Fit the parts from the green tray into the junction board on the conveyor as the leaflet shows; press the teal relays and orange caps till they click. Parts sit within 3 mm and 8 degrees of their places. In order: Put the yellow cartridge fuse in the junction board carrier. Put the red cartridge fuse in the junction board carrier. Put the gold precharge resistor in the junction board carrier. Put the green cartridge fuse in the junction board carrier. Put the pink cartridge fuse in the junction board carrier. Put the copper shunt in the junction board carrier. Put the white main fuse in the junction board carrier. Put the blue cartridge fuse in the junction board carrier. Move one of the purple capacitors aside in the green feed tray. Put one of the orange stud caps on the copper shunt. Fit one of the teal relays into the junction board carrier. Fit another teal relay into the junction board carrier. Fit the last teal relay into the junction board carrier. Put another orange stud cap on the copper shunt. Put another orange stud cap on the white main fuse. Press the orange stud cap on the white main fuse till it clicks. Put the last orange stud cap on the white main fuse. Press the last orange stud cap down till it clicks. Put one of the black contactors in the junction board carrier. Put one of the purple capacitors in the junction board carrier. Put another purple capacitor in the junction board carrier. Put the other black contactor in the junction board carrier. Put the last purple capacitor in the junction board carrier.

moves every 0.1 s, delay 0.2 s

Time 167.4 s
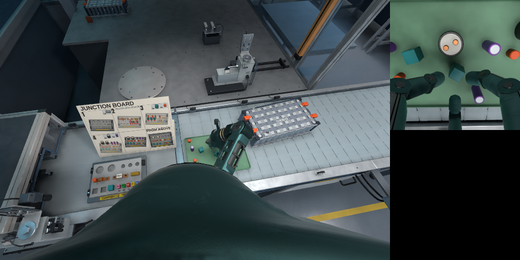C560 R530695331500600500593500463035t500474652i523513652m478513652e513644267

R500514499
R500518500
R500520500
R500517500
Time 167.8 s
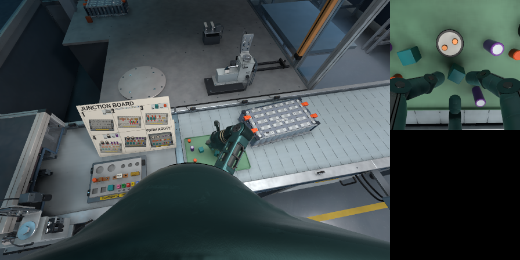C560 R530701330500600500593500463035t500474652i523513652m478513652e513644266

R500511500
R500505500500500500500
hold
R500500500
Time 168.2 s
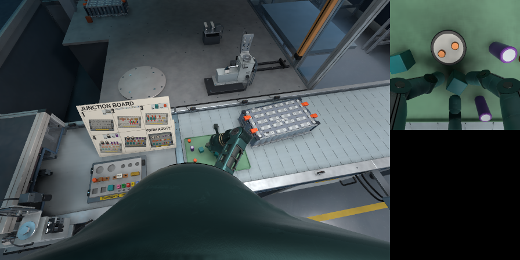C560 R530706330500600500593500463035t500474652i523513652m478513652e513644267

hold
Rt500503500i498499500m502499500
Rt500505500i496498500m504498500
hold
Rt500505500i496498500m504498500
Ri498499500m504498500
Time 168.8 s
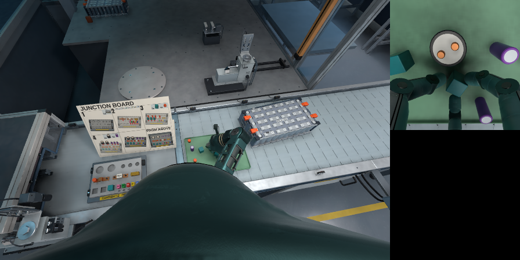C560 R530706330500600500593500463028t500479652i520512653m481511653e513644267

Rt500502499i496498498m504498498
Rt500505497i491495495m508495495
Rt500508496i486492493m513493493
hold
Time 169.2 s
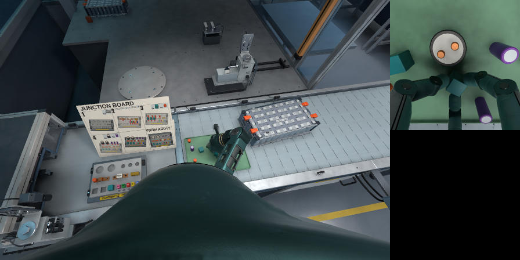C560 R530706330500600500593500463023t500482651i519511652m482510652e513644267

hold
R500498500m513493494
R500491500
R500483500
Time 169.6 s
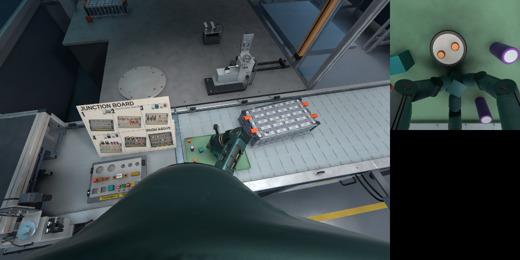C560 R530706330500600500593500463021t500484651i518511652m483510652e513644267

R500475500
R498470500
R486471499500499500500
R471477498500497500500
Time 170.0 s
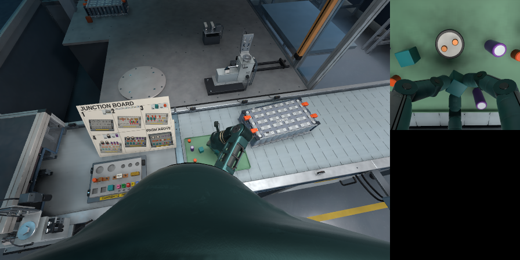C560 R530696330500600500593500463021t500484651i518511652m483510652e513644266

R456488496499495500500
R445496494499493500500
R440500491499492500500
R439501489500492501500
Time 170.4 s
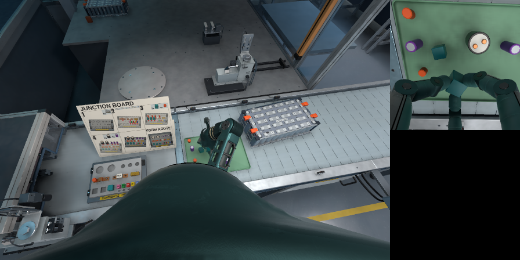C560 R509690328501600499596499471021t500484651i518511652m483510652e507646263

R440501488500492501500
R440501487500491501500
R441501486500491501500
R440502484500492501500
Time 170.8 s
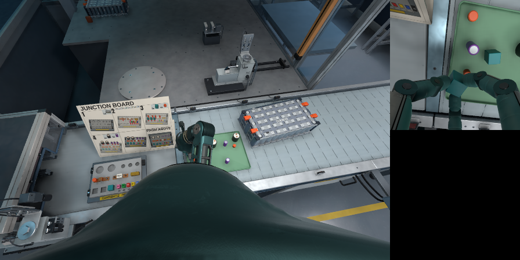C560 R483690322501600499599499484021t500484651i518511652m483510652e500647257

R440501483500492501500
R441500482500492501500t500505498i486494494m513494494
R442500481500493501500i486494494m513494494
R442500479500493501500i486494494m513494494
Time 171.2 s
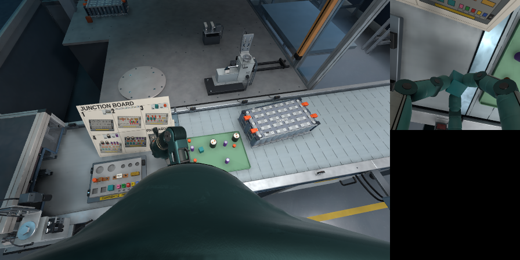C560 R460690316501600499600499494021t500484651i518511652m483510652e497647254

R443499477500493501500i486494494m513494494
R442498477500494502500i486494494m513494494
R443499476500494501500i486494493m513494493
R444499475500495501500i486494493m513494493
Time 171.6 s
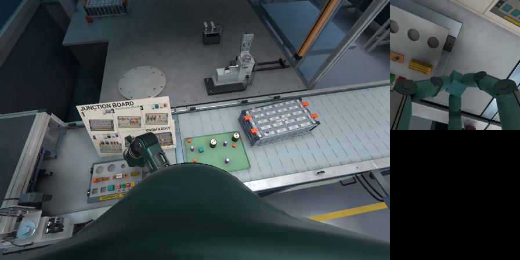C560 R432690305501600499600499505021t500484651i518510652m483510652e491647256

R445498473500495501500i486494493m513494493
R447498473500496501500i486494494m513494494
R452499475500496502500i486494494m513494494
R457501476500497502500i486494494m513494494
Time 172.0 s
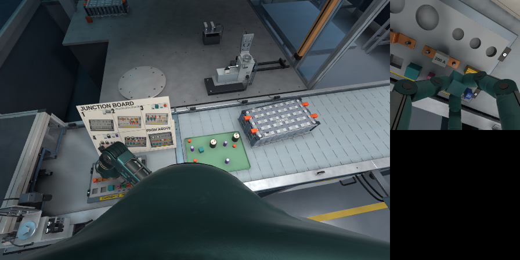C560 R409690293501600499599499512021t500484651i518510652m483510651e480645258

R462502479500498501500i486494494m513494494
R468504482500498501500i486494494m513494494
R478510487i486494493m513494494
R487515492i486494493m513494494
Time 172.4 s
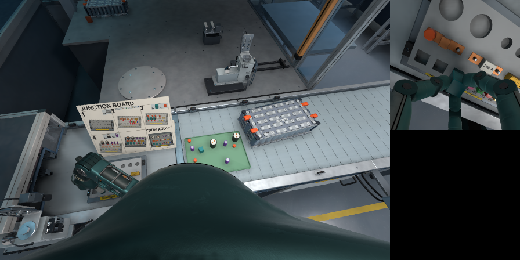C560 R395691285501600500599499516021t500484651i518510652m483510651e470641259

R495516496i486494493m513494494
R499513499i486494494m513494494
R501508500i486495494m513494494
Ri486495494m513494494
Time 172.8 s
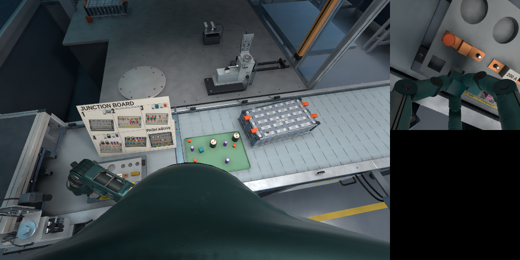C560 R391697283500600500599500516021t500484651i518510652m483510652e468641258

Ri486495493m513494494
Ri486495493m513495494
Ri486495493m513495494
R499500500i486495494m514495494
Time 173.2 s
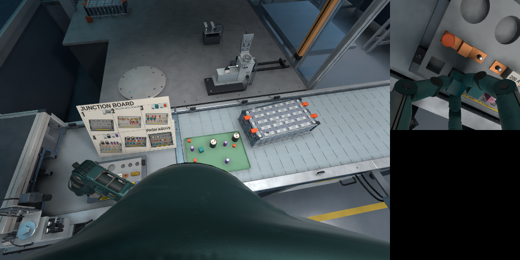C560 R391698283500600500599500516021t500484651i518510652m483510651e469641258

R498501501i486495494m514495494
Ri486495494m514495494
R500501500501501500500i486495494m514495494
R500502500i485495494m514495494
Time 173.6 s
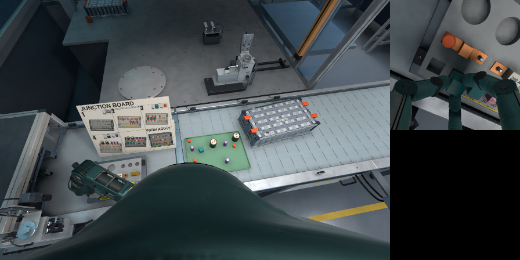C560 R391698283500600500599500516021t500484651i518510652m483510652e468641258

R500502499500500500500i485495494m514495494
R501501499i485495493m514495494
R501502500i485495493m514495494
R500503500i485495493m514495494
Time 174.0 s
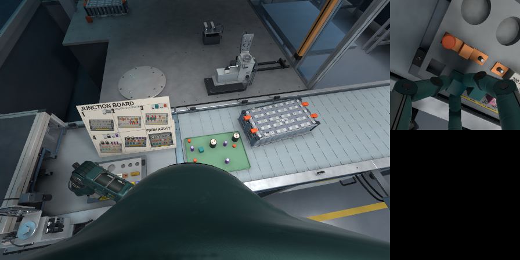C560 R391699283500600500599500515021t500484651i518510652m483510652e468641258

R500503500i485495493m514495494
R500502500i485495493m514495494
Ri485495493m514495494
Ri485495493m514495494
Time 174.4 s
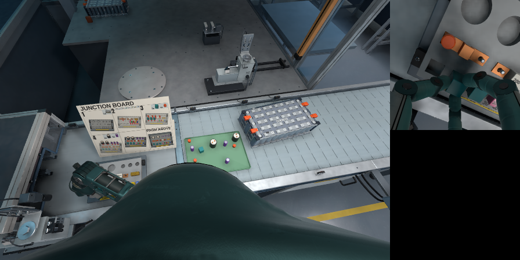C560 R391700283500600500599500515021t500484651i518510652m483510652e468641258

Ri485495493m514495494
Rt500507496i482494491m517493491
R500503500t500515491i473488483m527487483
R500505500t500519489i468485478m531485479
R500506500i468485478m531485479
R500508500i468485479m531485479
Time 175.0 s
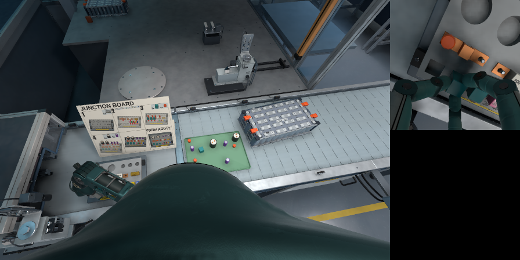C560 R391701283500600500599500515020t500485650i518510651m483510651e468641258

R500509500i468485479m531485479
R500509500i468486479m531485479
R500510500i468486478m531485479
Ri468486478m531485479
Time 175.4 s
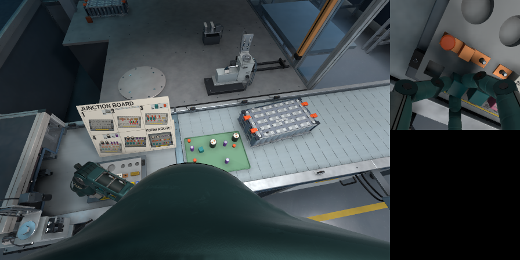C560 R390702283499600500599501515019t500486649i517510651m483510651e467641259

R499508500t500517491i468486478m531485479
R500506500i468486479m531485479
R501503500i468486479m531485479
R500501500i468486479m531486479
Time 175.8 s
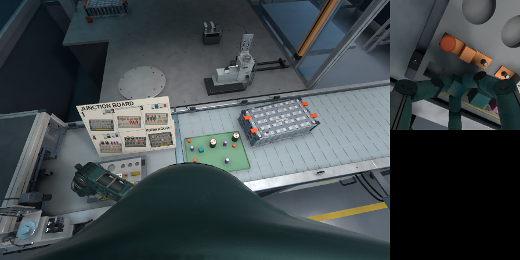C560 R390703283500600500599500515019t500486649i517510651m483510651e467641259

R500499500i468486479m531486479
R501498500i468486479m531486479
R501497500i468486478m531486478
Ri468486478m531486478
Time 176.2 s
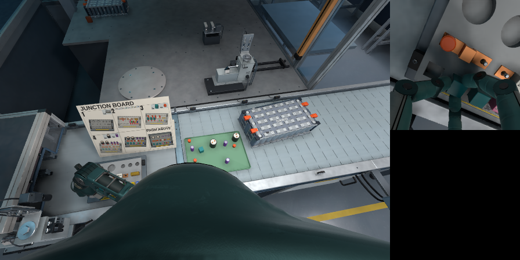C560 R391703283500600500599500515019t500485650i517510651m483510651e468641258

Ri468486478m531486478
R500498500i467486478m532486478
Ri467486478m532486478
Rt500513493i475489485m525489485
Rt500504498i491496496m509496496
Rt500499500i501500500m499500500
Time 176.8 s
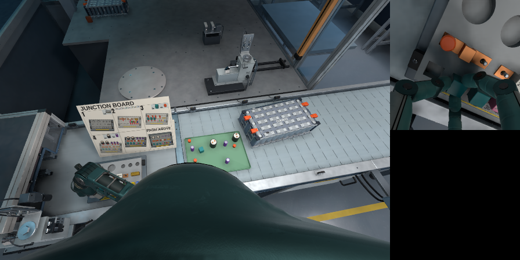C560 R391702283500600500599500515020t500485650i518510651m483510651e468641258

Rt500499500
Rt500498500i501501500m499501500
R501499500500499500500i501501499m499501499
Rt500497499i502501499
Rt500498500
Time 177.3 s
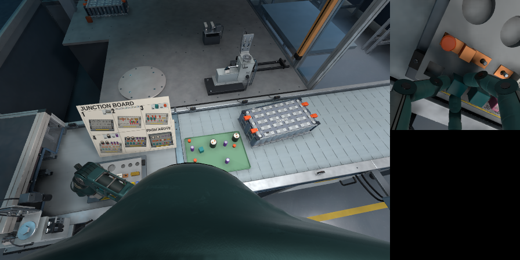C560 R391702283500600500599500515025t500483650i520512652m481511652e468641258

R501499500i501500500m499500500
R502492500500501500500i499499500
R505485502500502500500
R515485507500505500500t500497501i500500501
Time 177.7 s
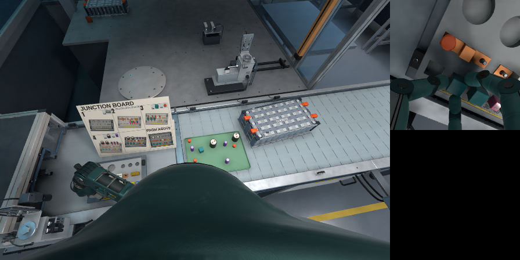C560 R391701283500600500599500516028t500481650i521512651m480512651e469641258

R526488512500509500500t500495501i501501501m499501501
R537493516500512500500t500495502i502501501m498501501
R544497519500514500500t500496501m498501501
R550500523500516499500t500498501
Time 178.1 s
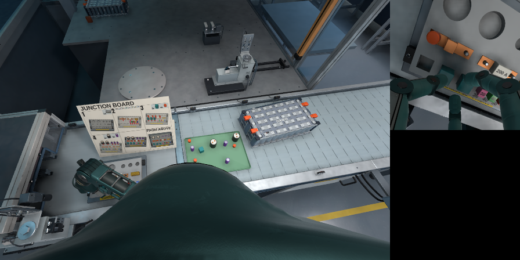C560 R401695288499600500600501504032t500476651i521512652m479512652e477644256

R554500525500518499500
R556500525500519499500
R558501526500519499500t500499500
R558501527500518499500
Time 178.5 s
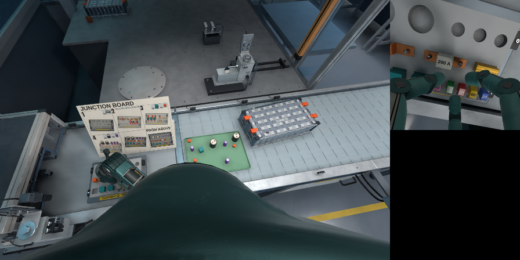C560 R421695297499600500598501481034t500474652i522513652m478513652e491647251

R558500527500519499500
R558500527501519499500
R558501527501519499500
R558501527500519499500
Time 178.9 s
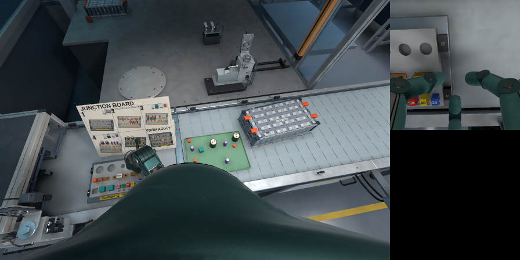C560 R446695308499600500589501454035t500474652i522513652m478513652e499648245

R558500527500519499500
R558500527501518499500
R556501526501518499500
R553501524500517499500
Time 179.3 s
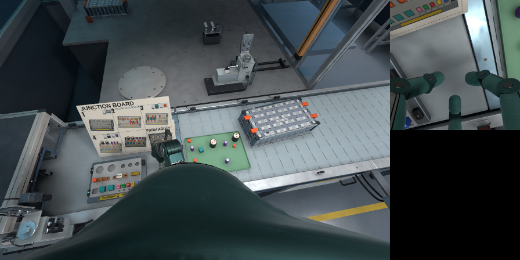C560 R472695319499600500572501431035t500474652i522513652m478513652e500648244

R548500523500515499500
R542500521500514498500
R537500518500512498500
R531500515500510499500
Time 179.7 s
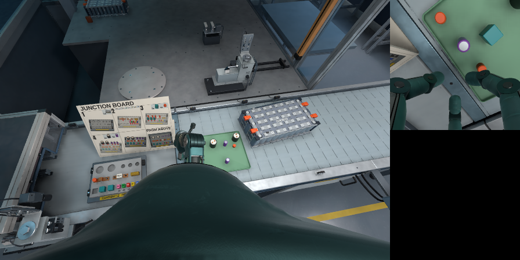C560 R496695330499600500551500414035t500474652i522513652m478513652e500648250

R526500513501508499500
R520500509501506499500
R514500506500505500500
R507500503
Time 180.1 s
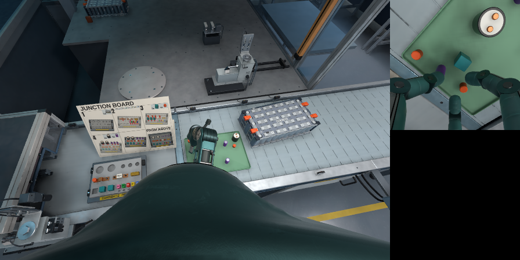C560 R507695335500600500540500408035t500474652i522513652m478513652e502647255

hold
hold
R500499500
hold
R500505500
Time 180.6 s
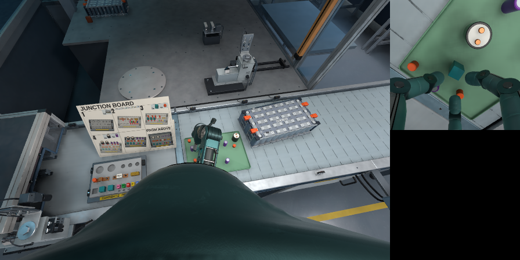C560 R509695336499600500538500407035t500474652i522513652m478513652e503647256

R500513501500500499500
R500519500
R500521500
R500519500
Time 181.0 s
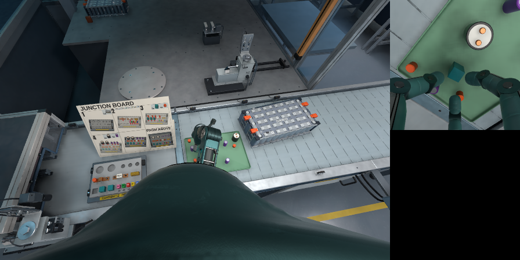C560 R509699336500600500538500407035t500474652i522513652m478513652e502647255

R500514500
R500509499
hold
R500501500500501500500
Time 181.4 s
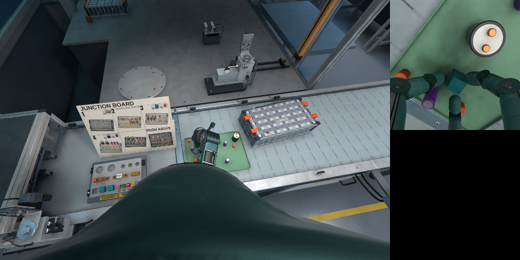C560 R509706336500600500538500407035t500474652i522513652m478513652e502647255

hold
hold
Rt500504500i497498500m504498500
hold
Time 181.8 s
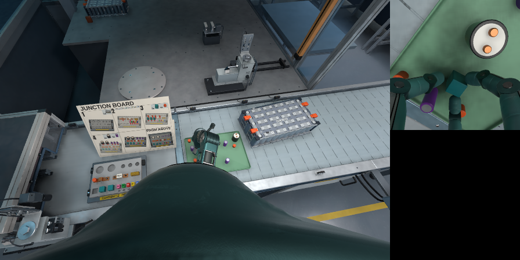C560 R509706336500600500537500407035t500474652i522513652m478513652e502647255

Rt500504500
Rt500504500i497498500m504498500
Rt500504500i496498500m499500500
Rt500502499i497498499m503498498
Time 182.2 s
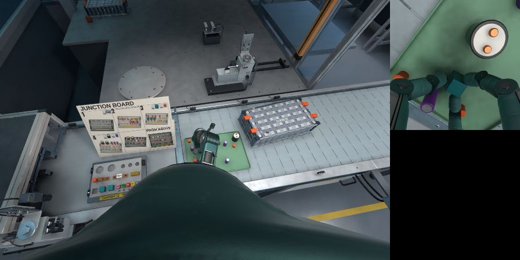C560 R509706336500600500537500407028t500478652i520511652m481511652e502647255

Rt500504498i493496496m508495496
Rt500507496i488493493m514492493
hold
hold
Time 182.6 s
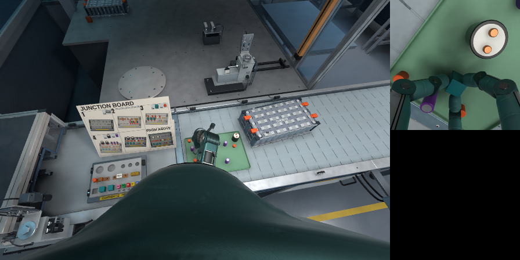C560 R509706336500600500537500407022t500483650i518510651m482510652e502647255

R500495500
R500487500m513493494
R498479499500499500500
R495473497500498500500
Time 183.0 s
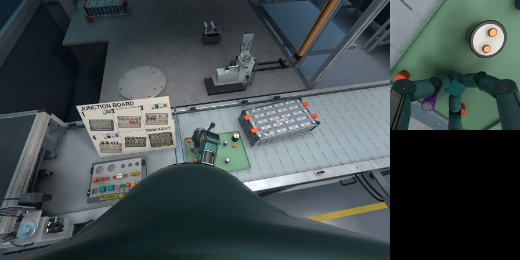C560 R509704336500600500537500407022t500484650i518510651m482510652e502647255

R486473493500496500500
R473478488500492500500i488494494
R460486483499488500500
R451494479499485500500
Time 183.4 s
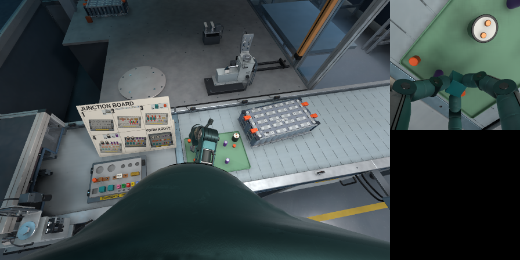C560 R503693333501600501543500410022t500484650i518510651m482510652e501648253

R446499477500484501500
R445501476500483501500
R445501476500483501500
R444500476500483501500i488494494
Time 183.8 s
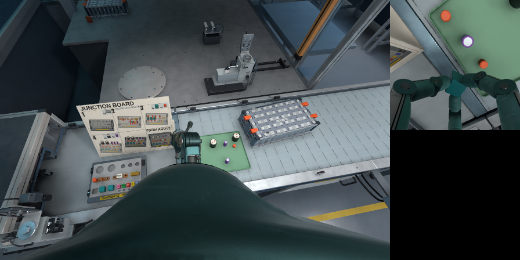C560 R481692324501600501563500423022t500484650i518510651m482510652e500648246

R444500477499483501500i488494494
R444500477499483501500i488494494m513493493
R443500476500483501500i488494494m514493493
R443500476500483501500i488494494m514493493
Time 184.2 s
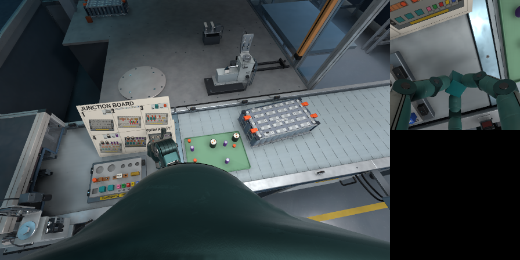C560 R453692312501600500583499444022t500484650i518510651m482510651e499648245

R443500476499483501500m513493494
R443500476499483501500i488494494
R443500477500483501500i488494494m514494493
R443500477500483501500i488494494m514494493
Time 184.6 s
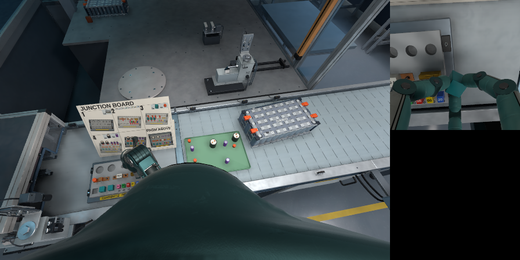C560 R432692303501600500593499464022t500484650i518510651m482510652e493648250

R444500477499483501500i488494494m514494493
R445500477499483501500i488494494m514494493
R447499478500484501500t500504499i488494495m514494494
R452499480500486501500i488494495m514494494
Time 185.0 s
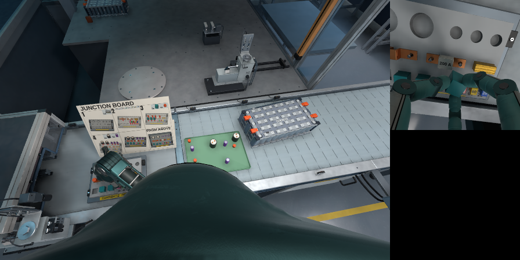C560 R405692291501600501600499492022t500484650i518510651m482510651e480645256

R458500483499487501500i488494494m514494493
R463501485499489501500i487494494m514494493
R469504488500491501500i487494494m514494493
R476509491500493501500i488494494m514494494
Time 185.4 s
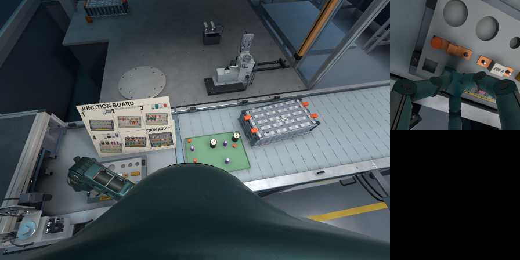C560 R389692285501600500600499508022t500483651i518510651m482510651e466640259

R485512494500495501500t500504498i488494494m514494494
R493512497i487494494m514494494
R498509499i487494494m514494493
R500504500i487494494m514494493
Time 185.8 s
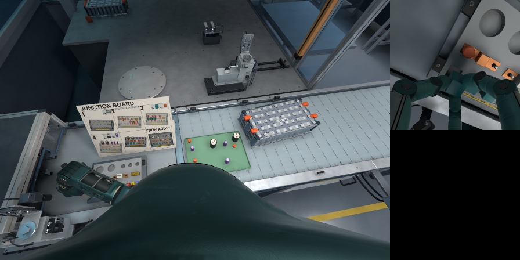C560 R382697282501600501599499516022t500484651i518510651m482510652e460637259

Ri487495494m514494493
Ri487495494m514494493
Ri487495494m514494493
Ri487495494m514494493
R499501501i487495494m514494493
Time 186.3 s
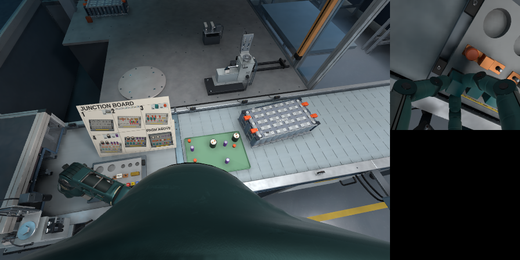C560 R382698282500600501599500516022t500483650i518510651m482510652e460637259

R498501501i487495494m514494493
R499501500i487495494m514495493
Ri487495494m514495493
R501502500i487495494m514495493
R500502500i487495494m514495493
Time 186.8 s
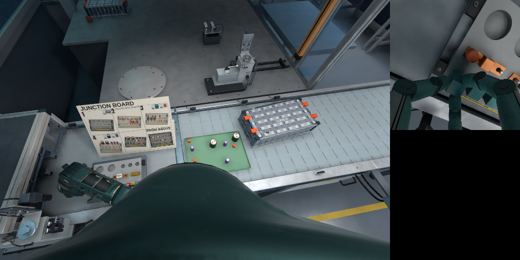C560 R381699282500600501599500516022t500483650i518510651m482510651e460637260

Ri487495494m514495493
R500501499i487495494m514495494
R500503500i487495494m514495494
R500503500i487495494m514495494
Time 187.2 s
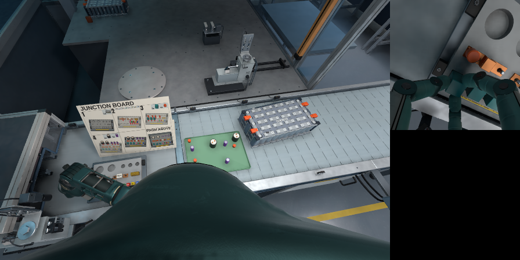C560 R381699282500600501599500516022t500483650i518510651m482510651e460637260

Rt500503498i487495494m515495493
Ri487495494m515495493
Ri487495494m515495494
Ri487495494m515495494
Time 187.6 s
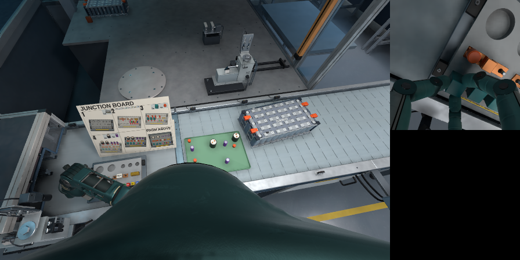C560 R381700282500600501599500516022t500483650i518510651m482510651e459636260

R500502500t500510495i479490488m522491487
R500504500t500518491i470485480m531485479
R500506500t500518490i470485479m532485478
R500508500i470485479m532485479
